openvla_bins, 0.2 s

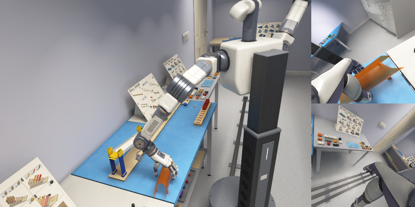R 853 -334 1752, 9 90 42, -33 -37 87, 96, tips 15 -12 123, 21 106 124, 4 106 125, -13 107 122, -28 104 102. L 47 364 1119, 9 90 42, -96 -3 28, 72, tips 15 -3 125, 21 -90 126, 4 -90 126, -12 -91 122, -28 -92 108. Base. Camera 842, -9 -90 -42

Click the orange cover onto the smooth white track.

128 128 128 128 128 128 255 128 128 128 128 128 128 128 128 128 128 128 128 128 128 128 128 128 128 128 128 128 188 128 126 128 128 130 128 128 129 128 128 130 128 128 130 128 128 128 128
